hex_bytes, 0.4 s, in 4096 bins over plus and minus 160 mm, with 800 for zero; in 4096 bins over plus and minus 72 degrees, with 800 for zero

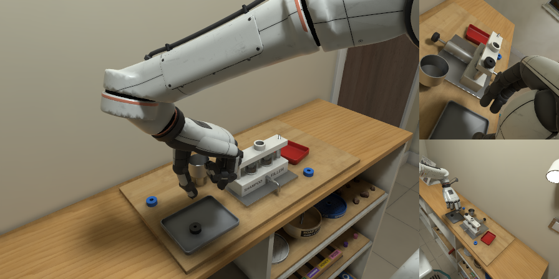R -26 450 552, 0 100 1, 85 -1 53, 45, tips 21 33 177, 34 99 178, 9 100 178, -14 58 92, -30 55 84. Base. Camera 577, -2 52 85, 100 4 0

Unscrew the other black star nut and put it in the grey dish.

952B416278037FCAECABA8008008008008008008008008008017F2810800800800800800800
